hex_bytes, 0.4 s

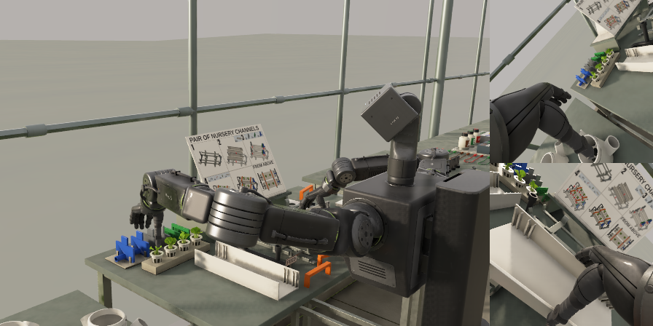R 250 604 1694, -1 100 -2, -76 1 66, 81, tips 14 -15 101, 17 94 101, 3 93 104, -10 93 101, -24 87 86. L -223 488 1210, -6 99 12, 47 14 -87, 81, tips 13 10 103, 18 -89 104, 3 -90 105, -11 -90 102, -24 -88 86. Base. Camera 1545, 0 24 97, 100 -2 0

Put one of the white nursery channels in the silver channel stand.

7F18039128008008000007F27FC7FF800800800800800800801810801800800800800800800800800800000800800800800800800800800800800800800800800800800800800
